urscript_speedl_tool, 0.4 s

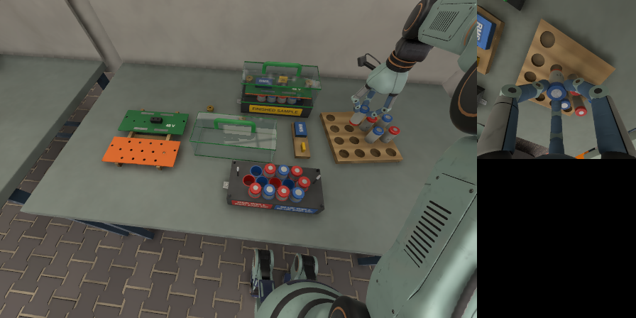R 408 447 454, 0 100 0, 100 0 3, 26, tips 0 -21 146, 18 11 146, -18 10 146. Base. Camera 1417, 0 86 51, 100 0 0

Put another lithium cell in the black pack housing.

speedl(in_tool([0.007, -0.079, -0.189, 0.00, 0.01, 0.03]), a=5)
rq_move(234)
set_thumb([0.000, 0.000, 0.000])
set_index([0.000, 0.000, 0.000])
set_middle([0.000, 0.000, 0.000])
set_base([0.000, 0.000, 0.000])
